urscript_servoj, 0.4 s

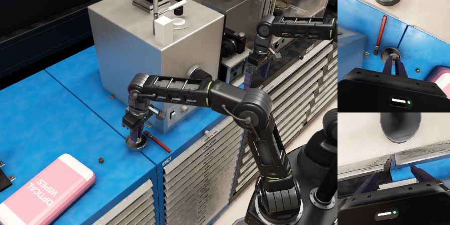R joints -25 3 -12 104 -19 78 18, 434 -199 68, 0 0 -100, 0 100 0, 110. L joints -41 27 -68 82 9 69 -15, 553 359 65, 17 3 -98, -16 99 0, 13. Torso joints 527. Camera -121 838 996, 51 -49 -70, -70 -72 -1
servoj([-0.4367, 0.0515, -0.2123, 1.8229, -0.3378, 1.3618, 0.3107]) # right
rq_move(0) # right
servoj([-0.7077, 0.4711, -1.1806, 1.4262, 0.1617, 1.2103, -0.2699]) # left
rq_move(226) # left
set_torso([0.527])

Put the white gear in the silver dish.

servoj([-0.7083, 0.4904, -1.1701, 1.4147, 0.1773, 1.2100, -0.2360]) # left
rq_move(254) # left
